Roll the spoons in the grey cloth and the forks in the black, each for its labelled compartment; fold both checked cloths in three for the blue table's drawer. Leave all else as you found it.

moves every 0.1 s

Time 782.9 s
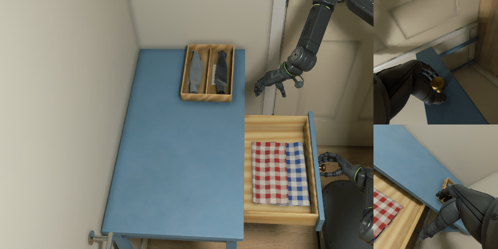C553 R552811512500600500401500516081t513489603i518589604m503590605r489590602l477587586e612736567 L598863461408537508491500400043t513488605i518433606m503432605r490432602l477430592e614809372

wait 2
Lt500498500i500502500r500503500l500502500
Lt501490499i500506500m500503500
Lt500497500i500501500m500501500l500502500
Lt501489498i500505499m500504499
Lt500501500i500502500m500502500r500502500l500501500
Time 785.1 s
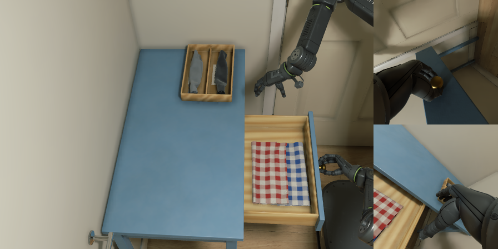C553 R551811512500600500401501516081t513489603i518589604m503590605r489590602l477587586e612736567 L598863461408537508491500400012t512470602i517446605m503447603r490447602l477445592e614809372

Lt503485495i500511497m500503500r500503500
Lr500503500
Lt503489497i500508498m500501500
Lt502493498i500505499m500499500
Lt502496499i500503499r499500500
Lt501498499i500501499r500499500
Lt500499500i500501500m500501500r500499500
Lr501500500
Lt501501500i500498500m500498501r500498500l500498500
Lt502496499i500501499m500498500r499500500l501500500
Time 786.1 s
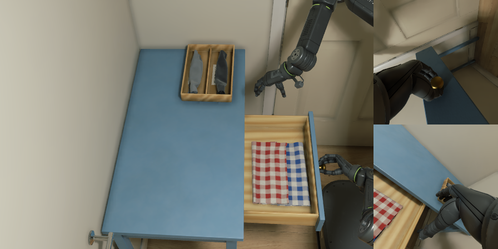C553 R552811512500600500401500516081t513489603i518589604m503590605r489590602l477587586e612736567 L598863461408537508491500400016t512474604i518444605m503447604r490449602l477447592e614809372

Lt502491498i500504499m500499500r499500500
Lt502489497m500501500r500501500l500501500
Lt502485495i500507498m500503499
L500500501t502487496m500502500
L497500501t502490497i500506499l500501500
L492499502t502491498i499504499
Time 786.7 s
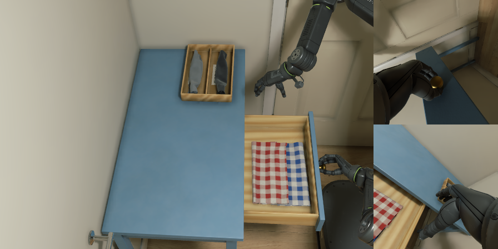C553 R552811511500600500401500516081t513489603i518589604m503590605r489590602l477587586e612736567 L598863461408537508491500400012t512472603i518447605m503448604r490450602l477448592e614809372

L486499502t502492498
L480499502t502494498i500502499
L477499502t502496499i500501500m500499500e488494503
L475499502t502497499i500500501
L472499503
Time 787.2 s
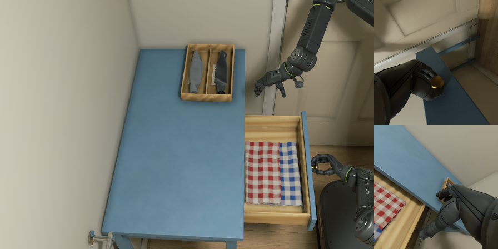C553 R552811512500600500401500516081t513489603i518589604m503590605r489590602l477587586e612736567 L590863462408537508491500400014t512473604i517445605m503447604r490450601l477449592e610807373

L469500503i500501500
L465500503t501497500m500499501r499498501
L462499503t501498500i500500499
L460499503e484490506
L459499503t501499500i500499500e483489508
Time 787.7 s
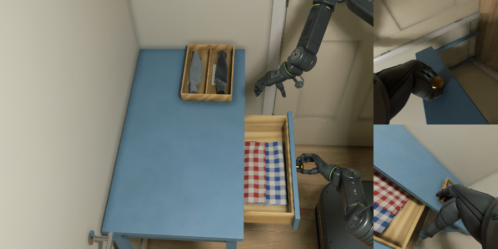C553 R552811512500600500401500516081t513489603i518589604m503590605r489590602l477587586e612736567 L575863463408537508491500400015t512474604i517446605m503446605r490451601l477449592e606804374

L457499504r500499501
L457499504t501498500
L456499504
L457499503t501498500
L458499503t501499500
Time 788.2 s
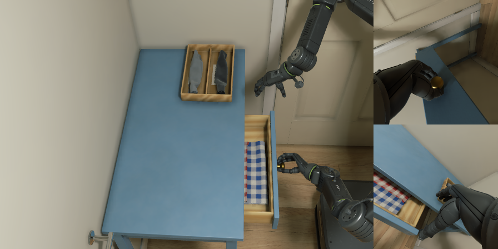C553 R552811512500600500401500516081t513489603i518589604m503590605r489590602l477587586e612736567 L557863465408537508491500400016t512474605i517445605m503446605r490451601l477449592e600801378

L460499503m500499500e487492512
L462499503i500499500e487493513
L464499502e488493513
L467499502
L471499502
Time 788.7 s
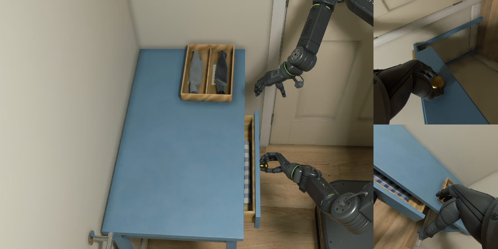C553 R552811512500600500401500516081t513489603i518589604m503590605r489590602l477587586e613736567 L542863466408537508491500400017t512474605i518444605m503445605r490451601l477449592e595798382

L475499502
L478499502
L480499501
L482499501
L484499501
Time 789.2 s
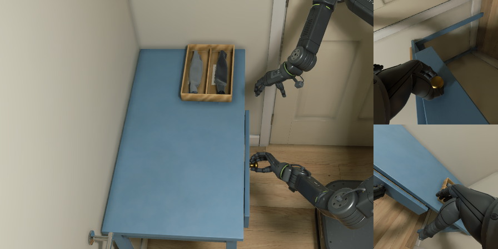C553 R552811512500600500401500516081t513489603i518589604m503590605r489590602l477587586e613736567 L533863467408537508491500400017t513474605i518444605m503445605r490451601l477449592e593798386

L487500501
L490500500
L493499500
hold
hold
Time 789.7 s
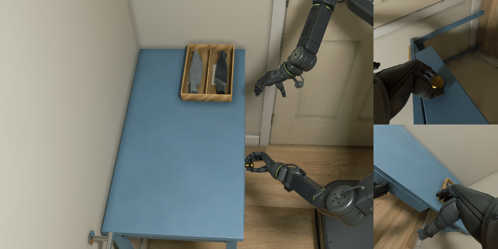C553 R552811512500600500401500516081t513489603i518589604m503590605r489590602l477587586e613736567 L530863467408537508491500400017t513474605i518444605m503445605r490451602l477449592e593797388

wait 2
L500500500
L498500500
L496500500
L495499500
R501500499 L494499500
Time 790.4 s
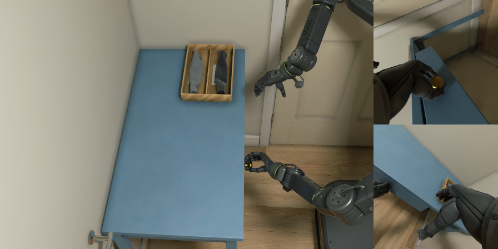C553 R552811512500600500401500516081t513489603i518589604m503590605r489590602l477587586e613736567 L528863467408537508491500400017t513474605i518444605m503445605r490451602l477449592e593797389

L494499500
L495500500
L496500500
L497500500
L498499500
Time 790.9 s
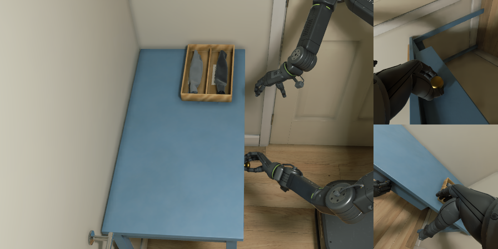C553 R552811512500600500401500516081t513489603i518589604m503590605r489590602l477587586e612736567 L526863467408537508491500400017t513474605i518444605m503445605r490451601l477449592e592797390

L498499500
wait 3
Lt500500499l500499500
Lt500501500r499496501l500497500
L500499499t500504500i500498500m500497500r500495501l500493500
Lt500505500l500493500
L502499499t500506500i500496500m500495500r500491501l500492500
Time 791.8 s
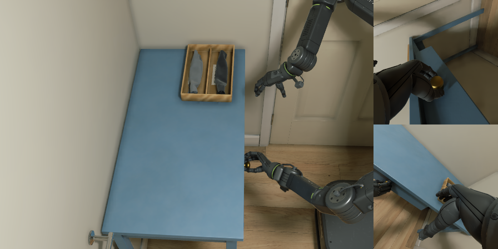C553 R552811512500600500401500516081t513489603i518589604m503590605r489590602l477587586e612736567 L526863467408537508491500400022t513477605i518443605m503443605r490450601l477443592e592797390

Lr499490501
L503500500t500504500i500496500m500495500r499488502l500495500
L503500500t500504500r499485501l500496500
Lt500503500r499487501
Lr499490500l500499500
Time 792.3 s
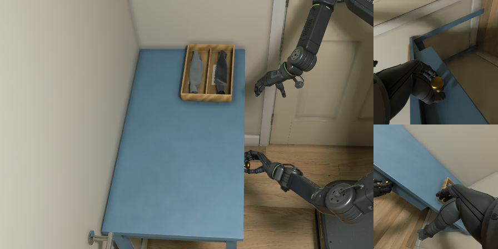C553 R552811512500600500401500516081t513489603i518589604m503590605r489590602l477587586e612736567 L527863467408537508491500400033t512484604i518438605m503438605r489433602l477435592e592797390

Lt500503500i500497500m500497500r500494500l500497500
Lr500498500
L502499499r501504500
Lr500506500
Lt500503500i500497500m500497500r500503500l500497500
